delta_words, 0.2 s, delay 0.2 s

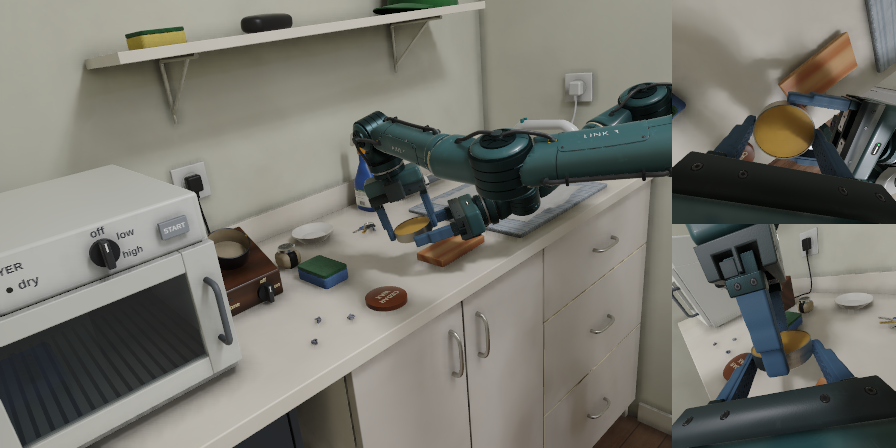R 111 396 959, -97 25 7, 7 0 100, 74. L 98 383 959, 26 96 -1, 96 -26 -13, 76. Camera 480, -5 35 94, 99 14 0

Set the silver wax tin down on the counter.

R right 1 near 1 tipaway 0 open 20 L right 0 tipaway 0 close 10
